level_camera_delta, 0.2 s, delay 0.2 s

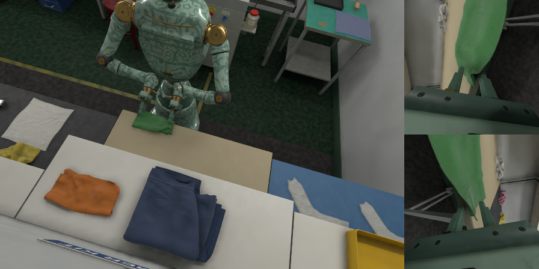R -252 1185 743, -23 43 -87, -12 -90 -42, 35. L -73 1187 693, -24 44 -86, 12 90 43, 35. Base. Camera 1198, 9 89 46, 99 -10 0

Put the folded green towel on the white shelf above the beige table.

R500500500500500500489 L500501500500500500488 B500500500
